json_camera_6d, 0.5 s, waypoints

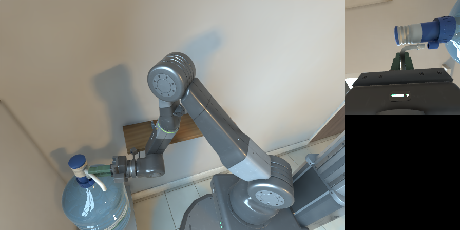R -288 207 619, -98 4 -18, -9 76 65, 11. Base. Camera 1465, 6 -74 -67
{"arm": {"position": [-0.288, 0.207, 0.619], "rotation": [-0.162, -0.650, 0.742, -0.090, 0.759, 0.645], "gripper": 0.011}, "base": [0.000, 0.000, 0.000]}

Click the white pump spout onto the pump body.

{"arm": {"position": [-0.289, 0.220, 0.631], "rotation": [-0.162, -0.650, 0.743, -0.089, 0.759, 0.645], "gripper": 0.000}, "base": [0.000, 0.000, 0.000]}
